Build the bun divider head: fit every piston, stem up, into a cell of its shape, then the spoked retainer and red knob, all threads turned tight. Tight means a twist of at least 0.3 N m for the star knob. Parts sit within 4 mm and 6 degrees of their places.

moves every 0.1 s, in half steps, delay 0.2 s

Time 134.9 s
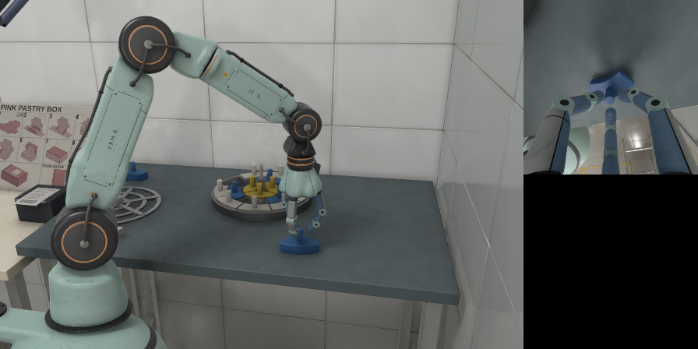C522 R515634499500600499555500417022t500482646i517509647m483510647e442527483

Rt500505500i495497500m504497500
Rt500505500i495497500m505498500
Rt500499500i500500499m505497500
Rt500501500i498498499m501500500
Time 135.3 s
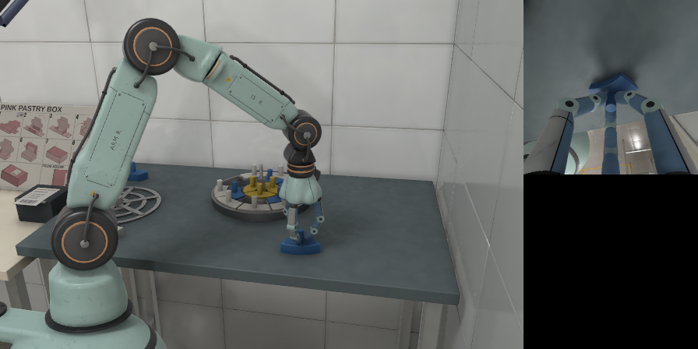C522 R515636499500600499555500417012t500486647i513508648m488507647e443528483

Rt500506497i491494495m506496496
R500498500t500511495i486492493m510494493
R500488500t500511495m511494493
R499472502i487492493
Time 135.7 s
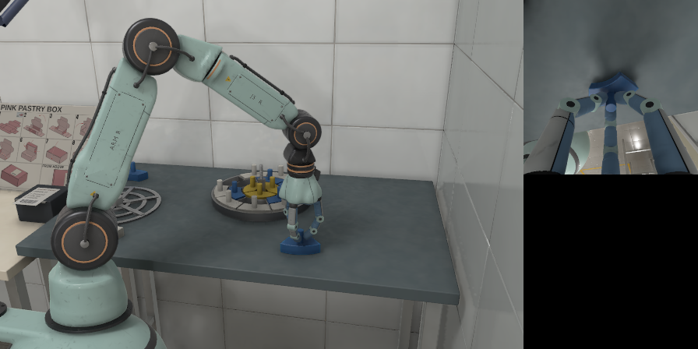C522 R515636499500600499555500417010t500487647i512507647m489506646e443528483

R492448515500502500500
R486430529500504500500
R473432552500508500500t500511495i486490492m512493493
R463446571500510500500t500512494i485489491m514492492
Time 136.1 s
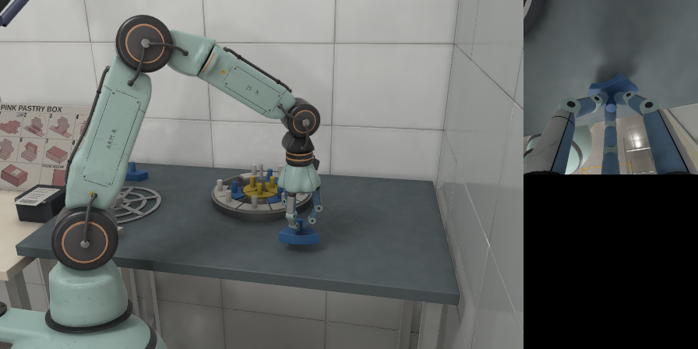C522 R513625502500600499554499416010t500487647i511507647m489506646e438526482

R456462584500512500500t500513493i483489489m515492491
R453476589500512500500
R450486594501512502500i483489489
R452492593501512502500t500513493
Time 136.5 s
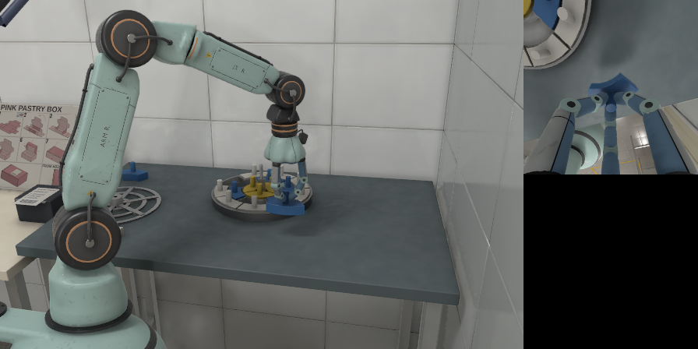C522 R504617519500600499547499411009t500487646i511507647m489506646e431524484

R450494594500514500500
R450498592500514500500
R449510590501512502500
R454524586501510502500
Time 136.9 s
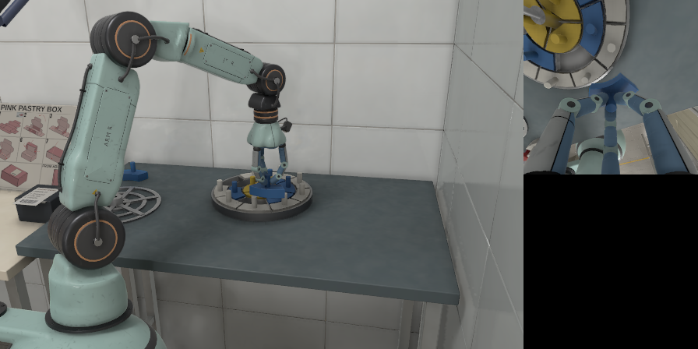C522 R493615539500600498538498407009t500488646i511507647m489506646e429525488

R465540566500508500500
R478550540
R489544518502502501500
R495530506
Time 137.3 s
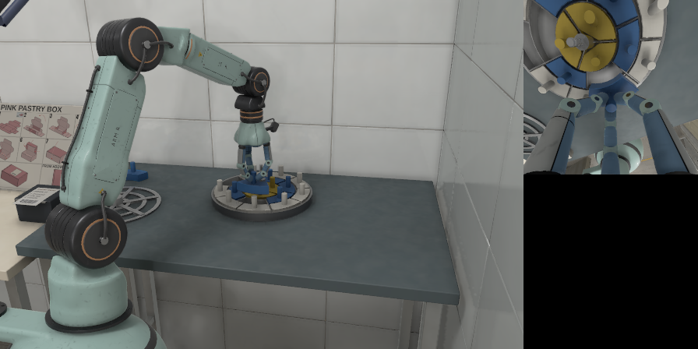C522 R485623553500600497532497405009t500488646i511507647m489506646e431529495

R500518500t500511494i486489491m513494492
R500510500t500509495i489490493m511495494
R500506500
Ri488491493
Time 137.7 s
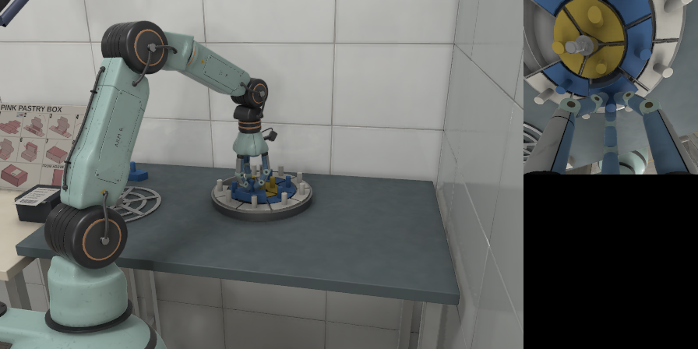C522 R485628554499600498532498405009t500487646i512507647m490506646e432530497

Rt500510495
hold
hold
R501500502503500497500
R501500504507500494500
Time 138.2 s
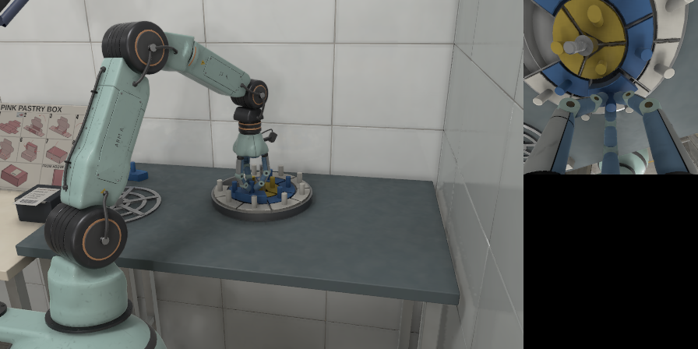C522 R485628554499600498532499405010t500487646i512507647m490506646e432530497

R501508502
R501516502
R500522500
R500522500
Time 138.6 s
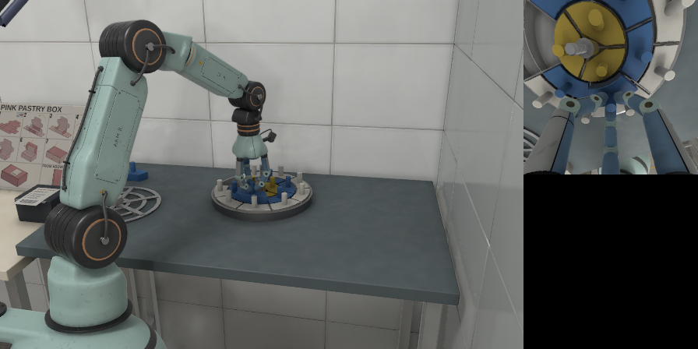C522 R485630554502600501532500405010t500487646i512507647m490506646e432529496

R500518500t500512495i486490492m512494494
R500514500t500513493i485489490m513493492
Rt500514493i483488489m515492491
hold
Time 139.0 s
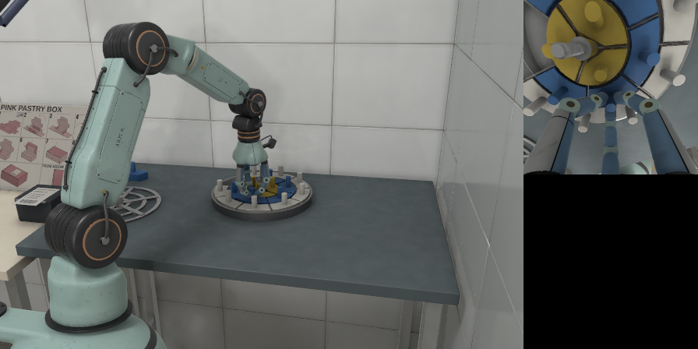C522 R485634555502600501532500405009t500487647i512507647m490506646e433530498

hold
R500502500t500507497i491494495m508496496
Rt500499500i499500500m501500500
Rt500498500i502501500m498501500
R499496498t500496500i504502500m496502500
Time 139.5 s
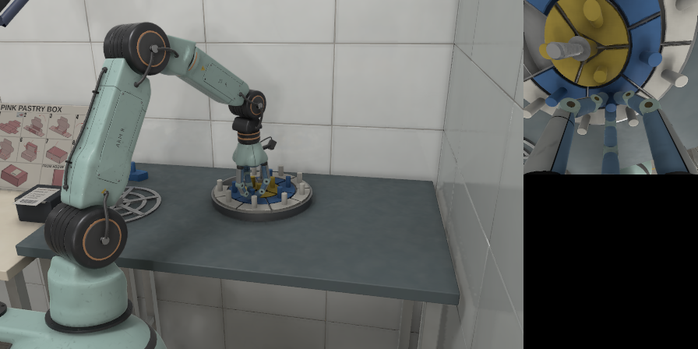C522 R485634555502600501532500405010t500487647i512507647m489506646e433530498

R498486499t500491499i509505499m491505499
R493472498m492505500
R474452491500496500500t500495500i505503500
R453442482500494500500i501501500
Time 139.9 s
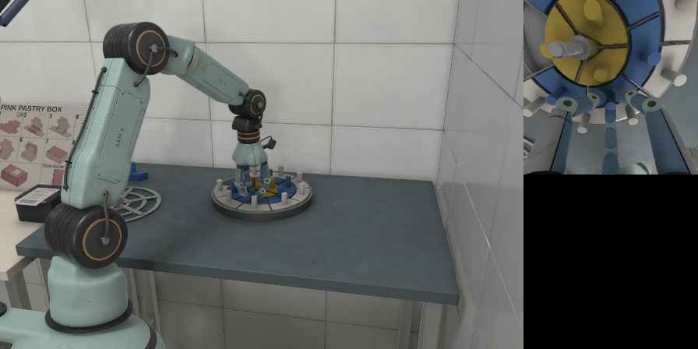C522 R484632554502600501532500405023t500480646i518510647m484509646e432529496

R428452473500490500500
R409468466498484501500
R399484461498482501500
R398496459499482502500
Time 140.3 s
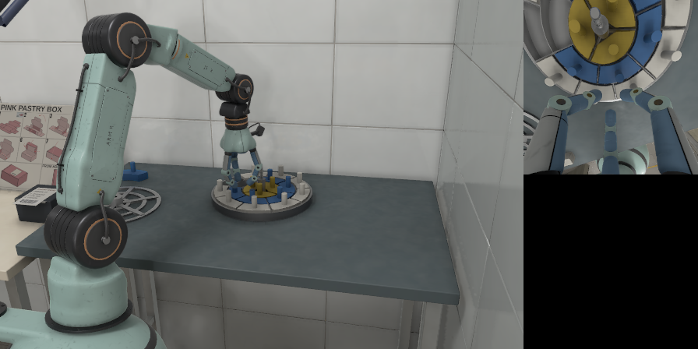C522 R472622550502600501538501407031t500477647i521512647m480511646e421523486

R398500459499482502500
R400500463499482502500
R397500461499482502500
R399502461499482502500
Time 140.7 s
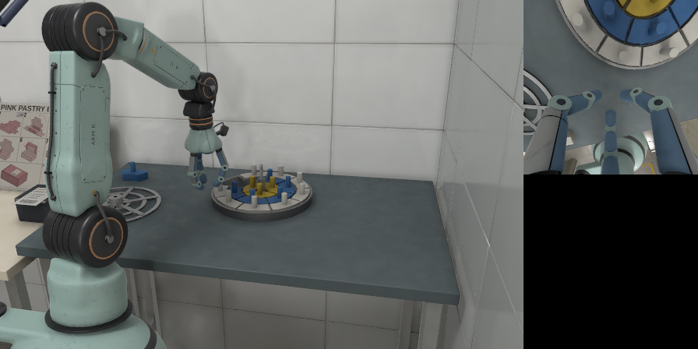C522 R450621541502600501550500413031t500477647i520512647m480512646e411518471

R396502459499482502500
R397500461499482502500
R397500461499482502500
R399502461499482502500
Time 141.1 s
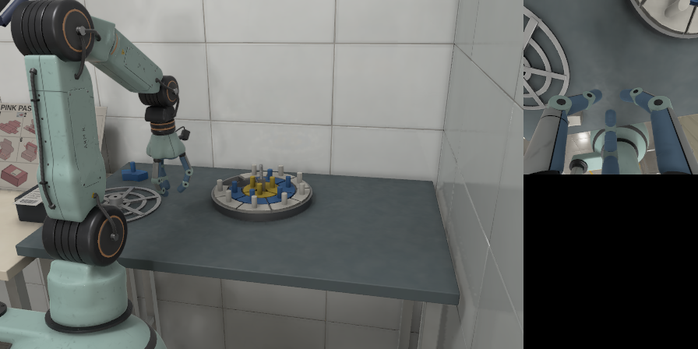C522 R428621532502600501561500421031t500477647i520512647m480512646e408517456

R397506461499482504500
R400508463499484504500
R413516467499488502500
R430524473499492502500
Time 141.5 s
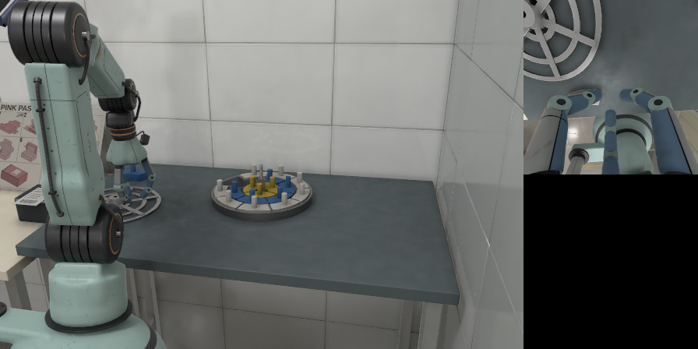C522 R406622523501600500571500430031t500477647i520512647m480512646e416518447

R454526484
R477524492
R491516498
hold
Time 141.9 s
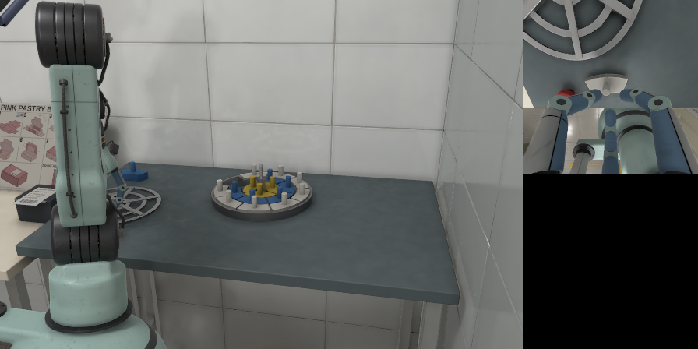C522 R394627518500600500575500433031t500477647i520512647m480512646e420518450

R500502500
hold
hold
hold
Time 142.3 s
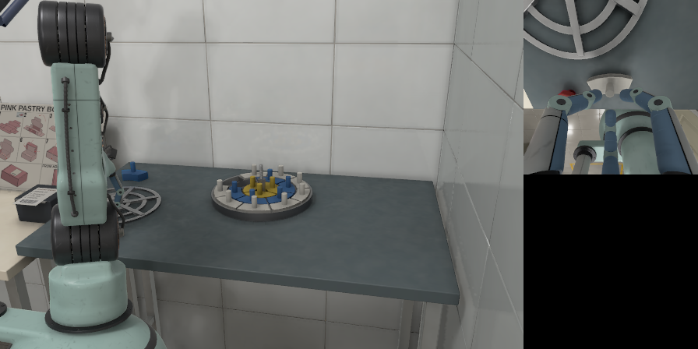C522 R393628518500600500575500433031t500477647i520512647m480512646e420518451

R499518504t500505500i496497500m504498500
R498534507
R498538507t500505500i496497500
R499532502t500505500i495497500m504498500
R500518500t500505500i495497500m504498500
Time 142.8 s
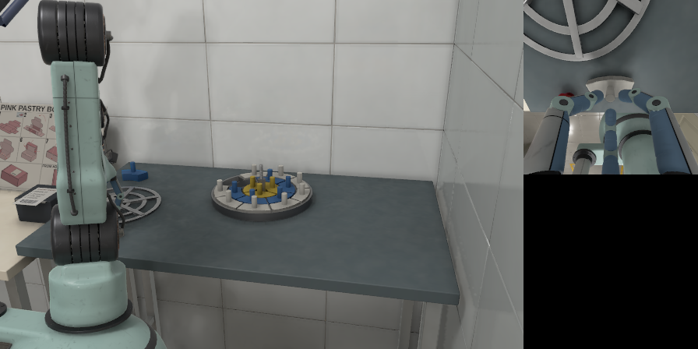C522 R393633519500600500575500433023t500481647i517510647m483510646e418518456

Rt500505500i495497500m504498500
R500500500t500505500i495497500m504498500
Rt500500499i499500499m504498500
Rt500499499i500500499m502499500
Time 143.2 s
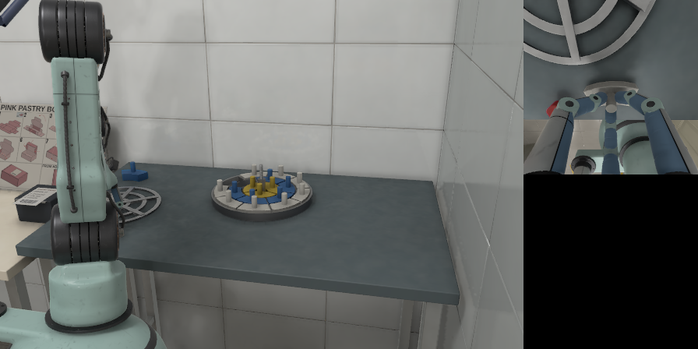C522 R393636519500600500574500433013t500486647i513507647m487508646e418518458

Rt500506498i492495496m506497497
R500498500t500511496i487492493m509494494
R502488501t500511495i486492492m511493493
R508474506t500510495
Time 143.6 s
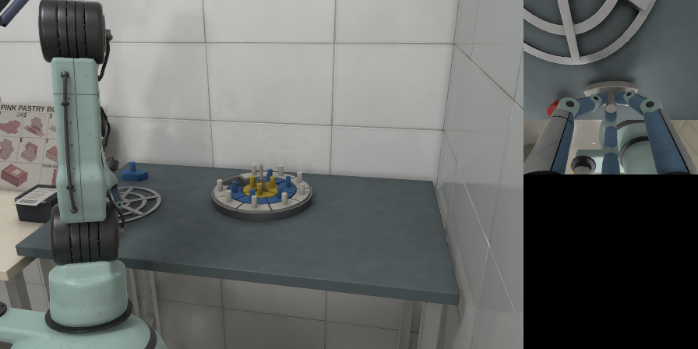C522 R393636519500600500575500433010t500488647i512507647m488507646e418518458

R523458522500494500500i487492493m511494494
R541450542500488500500
R559456558500480500500t500511495i485491492m512493493
R570468569500472500500t500512494i484490490m514492492
